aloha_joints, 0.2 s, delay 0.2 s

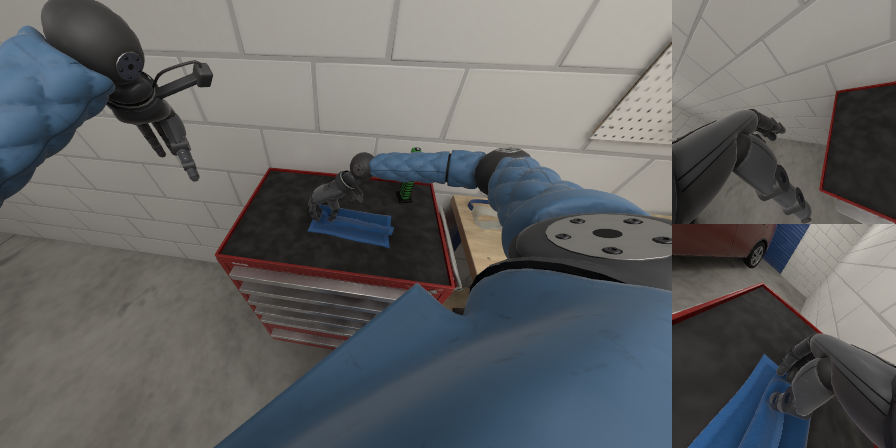R joints 59 60 -76 89 91 -39 -25, 522 -317 33, 2 2 -100, 71 70 3, 26, tips 17 26 124, 25 68 125, 6 68 124, -14 68 121. L joints 89 1 -64 75 45 -98 61, 576 -39 318, 0 0 -100, -100 0 0, 96, tips 17 13 122, 29 -106 123, 6 -107 125, -18 -107 121. Torso joints 515. Camera 89 -49 558, 54 -40 -74, -59 -81 0
[1.546, 0.016, -1.123, 1.305, 0.782, -1.718, 1.065, 1.00, 0.017, 0.013, 0.122, 0.029, -0.106, 0.123, 0.006, -0.107, 0.125, -0.018, -0.107, 0.121, 1.036, 1.054, -1.334, 1.551, 1.582, -0.682, -0.443, 0.27, 0.017, 0.026, 0.124, 0.025, 0.068, 0.125, 0.006, 0.068, 0.124, -0.014, 0.068, 0.121, 0.515]

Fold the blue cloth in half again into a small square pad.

[1.546, 0.016, -1.123, 1.305, 0.782, -1.717, 1.065, 1.00, 0.017, 0.013, 0.122, 0.029, -0.106, 0.123, 0.006, -0.107, 0.125, -0.018, -0.107, 0.121, 1.103, 1.130, -1.285, 1.601, 1.594, -0.773, -0.380, 0.35, 0.017, 0.022, 0.124, 0.025, 0.072, 0.125, 0.006, 0.072, 0.124, -0.014, 0.072, 0.121, 0.515]
